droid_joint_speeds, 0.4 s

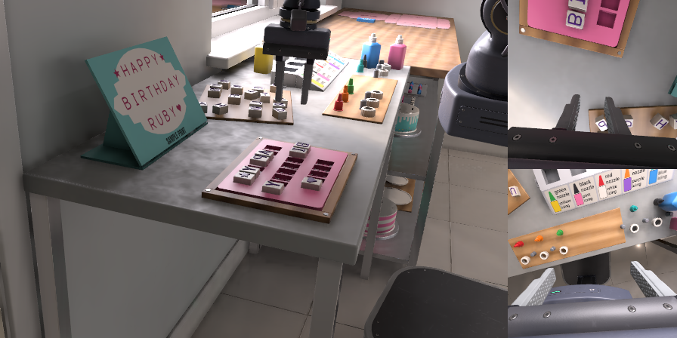R joints -27 13 4 105 -19 73 38, 365 -96 269, 0 0 -100, 0 -100 0, 110. L joints -5 28 -36 111 -3 36 84, 390 367 72, 0 0 -100, 95 31 0, 35. Torso joints 491. Camera 16 1236 322, 42 -82 -39, -88 -48 6

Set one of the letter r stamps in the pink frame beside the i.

[0.00, 0.00, 0.00, 0.00, 0.00, 0.00, 0.00, 0.00, -0.40, 0.35, 0.04, -0.21, 0.15, 0.04, 0.63, 0.68, 0.000]
